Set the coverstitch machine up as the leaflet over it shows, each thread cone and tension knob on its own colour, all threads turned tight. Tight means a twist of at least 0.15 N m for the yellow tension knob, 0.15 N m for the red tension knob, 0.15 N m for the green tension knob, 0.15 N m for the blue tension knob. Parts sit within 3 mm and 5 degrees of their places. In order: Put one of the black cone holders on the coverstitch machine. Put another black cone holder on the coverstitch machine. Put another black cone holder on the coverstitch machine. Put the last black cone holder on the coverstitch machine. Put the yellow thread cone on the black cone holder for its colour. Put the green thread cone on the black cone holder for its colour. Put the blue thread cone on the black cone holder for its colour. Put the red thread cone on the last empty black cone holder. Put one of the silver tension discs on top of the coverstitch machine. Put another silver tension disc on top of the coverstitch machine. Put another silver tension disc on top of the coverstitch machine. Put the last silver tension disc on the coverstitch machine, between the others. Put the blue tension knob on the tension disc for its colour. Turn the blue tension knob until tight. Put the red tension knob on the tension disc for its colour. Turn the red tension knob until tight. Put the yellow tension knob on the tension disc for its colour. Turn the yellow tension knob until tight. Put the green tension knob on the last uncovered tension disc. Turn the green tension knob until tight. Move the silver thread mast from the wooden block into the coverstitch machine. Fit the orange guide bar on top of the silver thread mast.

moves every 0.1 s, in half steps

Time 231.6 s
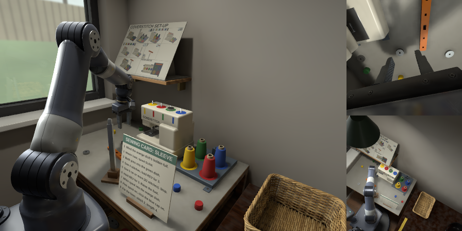C520 R442599477494599510441505419048e434498398

R470574562487492490500
R480576558489494491500
R488574549491496495500
R493568532494498498500
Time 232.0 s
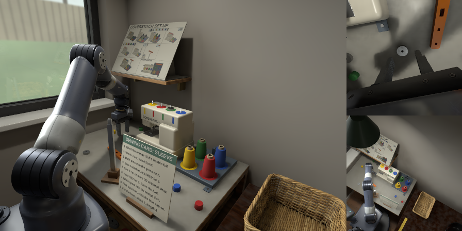C520 R437618491499600500446500416048e431513417

R498560516
R499542504
R500516500
hold
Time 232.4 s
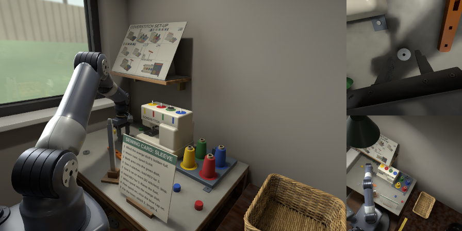C520 R437625492500600500446500416048e431519422

hold
hold
R501498498
R503498500
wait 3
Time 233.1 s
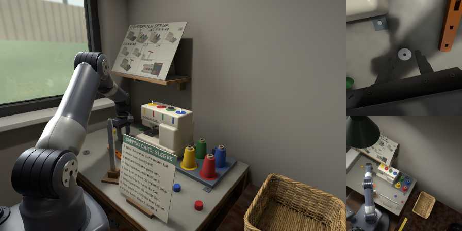C520 R437625493500600500446500416048e432519422

R500516497
R500534497
R500530497
R500516497
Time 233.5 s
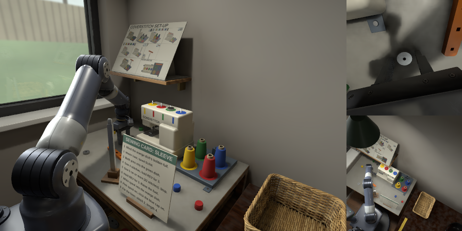C520 R437630493500600500446500416048e432521424

hold
hold
hold
R501498498500500500479
hold
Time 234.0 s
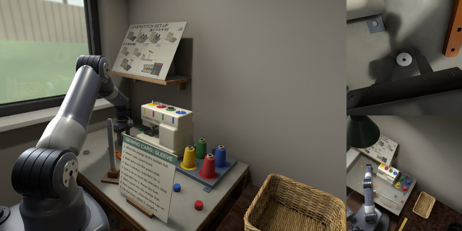C520 R437631492500600500446500416043e432522424

hold
hold
hold
hold
R500484497
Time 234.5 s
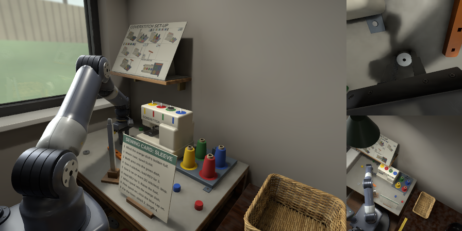C520 R437631492500600500446500416031e432522424

R501460496501498498500
R506432489
R515414481501496496500
R522404471501494496500
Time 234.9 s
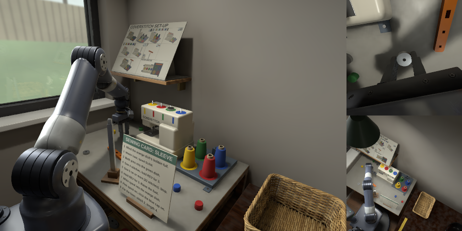C520 R439616490502600501448502415031e432514418

R527404465502492494500
R532408462502492494500
R536410460502494494500
R541416456502496497500
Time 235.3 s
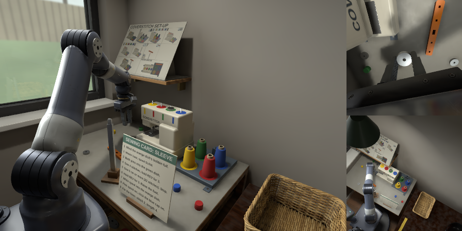C520 R446596482506600503453506412031e432503405

R547420453504498498500
R551428451504500498500
R556430447504502498500
R561434446504504501500
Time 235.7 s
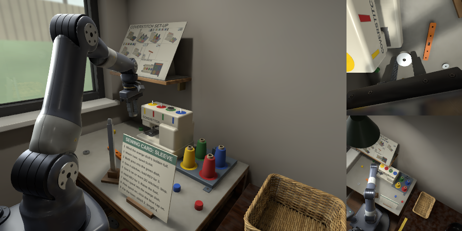C520 R458580472506600507452509412031e435494391

R563438448505506504500
R566440450503506502500
R569442450504506501500
R571444454504506501500
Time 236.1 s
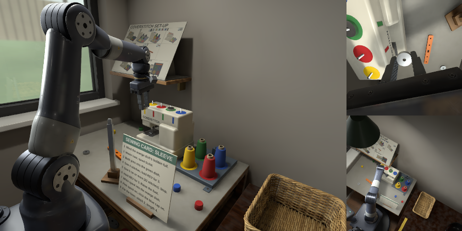C520 R472567461505599510448511415031e437490379

R575444455503504502500
R580450465500504503500
R582460475499504504500
R586470490495504504500
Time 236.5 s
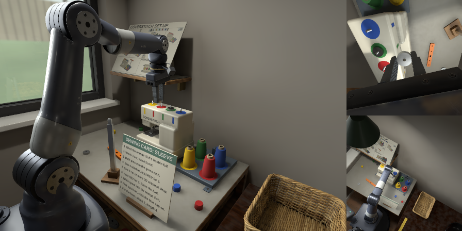C520 R490557454502599510446510417031e442490377

R589480506493502502500
R585494520490500503500
R576508526489498501500
R560518524490498500500
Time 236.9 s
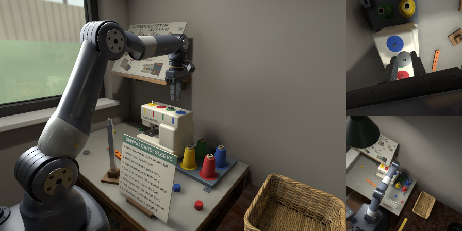C520 R508557459500600503446502416031e454498389

R541526516493500500500
R524532508
R512534504
R506524502500500500500
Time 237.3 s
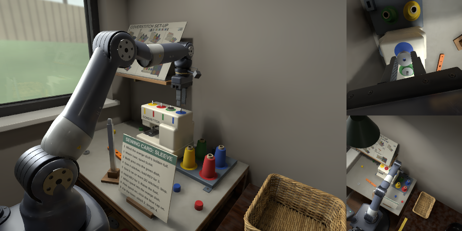C520 R513564461500600500446500416031e460503394

R502510501
hold
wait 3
R498500496
hold
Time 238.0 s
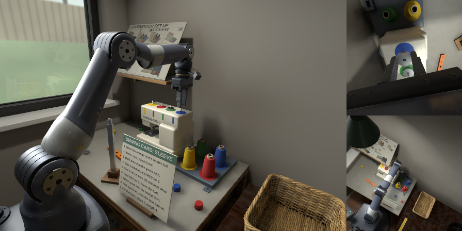C520 R513565462500600500446500416031e460504395

R497498498
hold
hold
R500498497
R500502497
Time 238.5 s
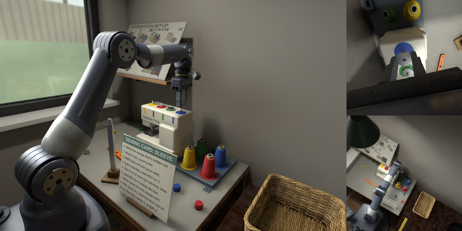C520 R513565461500600500446500416031e460504394

R501506498
R501510498
R501512498
R500512497
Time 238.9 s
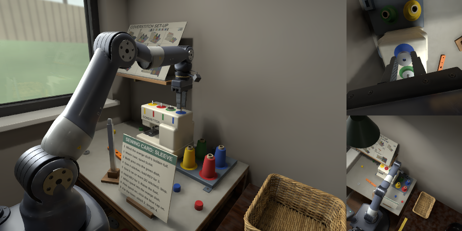C520 R513567462500600500446500416031e460504395

R500514497
R500516497
R500518497
R500514497
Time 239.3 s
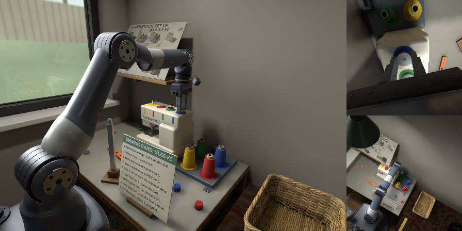C520 R513571461500600500446500416031e460504395

R498508499
hold
hold
hold
R500500497501500498517
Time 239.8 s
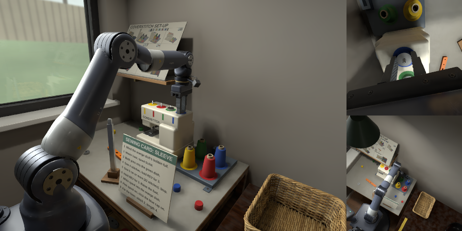C520 R513572462500600500446500416031e461504395

hold
R500498497500500500500
hold
hold
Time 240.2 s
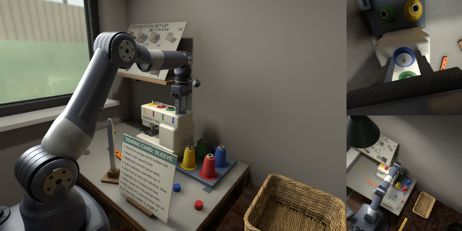C520 R513572461500600500446500416048e460504395

hold
R500490497
R498474496
R496460495
R492458491503498500500
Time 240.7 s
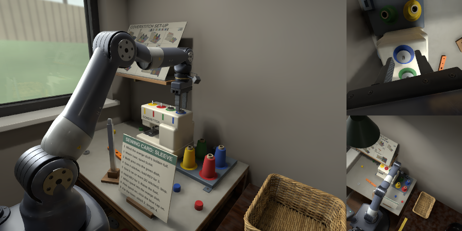C520 R513568461500600500446500416048e460503394

R485466483505494496500
R474474472506492495500
R458486463506488492500
R443500456509484489500
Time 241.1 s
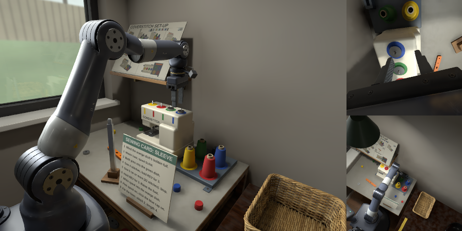C520 R507562456504600505451506413048e453496386

R426514458509478485500
R414524467506474482500
R409532480505472481500
R408538492503470480500
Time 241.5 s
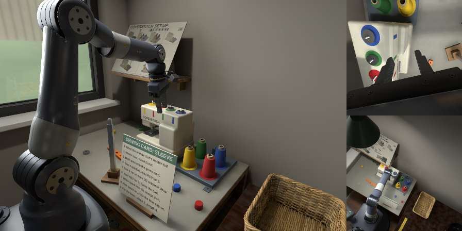C520 R489567449515598512470516406048e438488371

R406540501501470478500
R410540506499470479500
R408542508499470479500
R409542510500470480500
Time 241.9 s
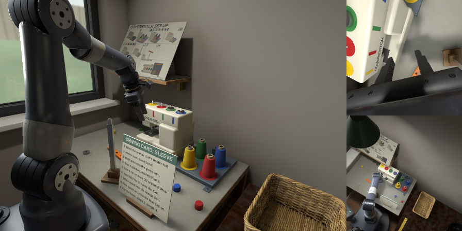C520 R471575450527595516492519402048e430486366

R409540510500470480500
R409540510500470480500
R409542513502470481500
R409542513502470481500
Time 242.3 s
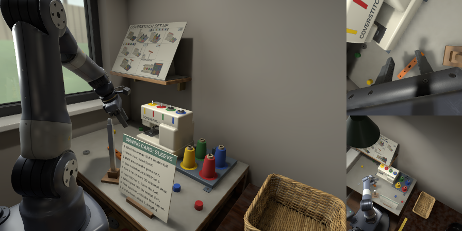C520 R449586453538589525521519404048e426486367

R410542512500470480500
R410542512500470480500
R410542512502470481500
R413542511502470481500
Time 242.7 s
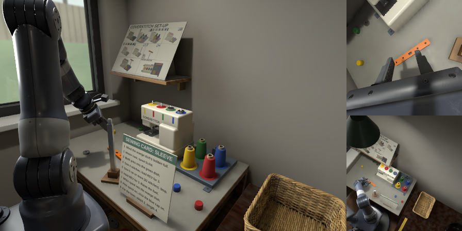C520 R429595456545582535544514411048e419488375

R412544513503470480500
R412546513504470478500
R413548514504472478500
R415552515506472479500
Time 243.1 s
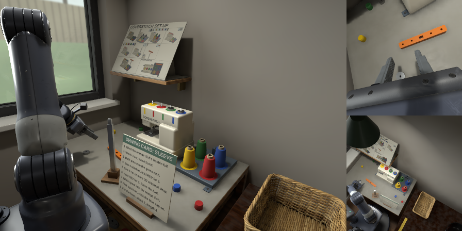C520 R409605459549573548565506424048e406494386

R426556514506476482500
R446558511505480484500
R469556511503486490500
R489554511502492497500
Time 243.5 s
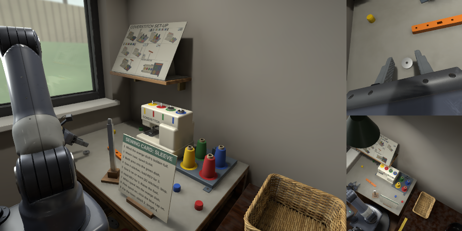C520 R397618461550565558576500435048e391504396

R500540507
R503518502500500500500
hold
hold
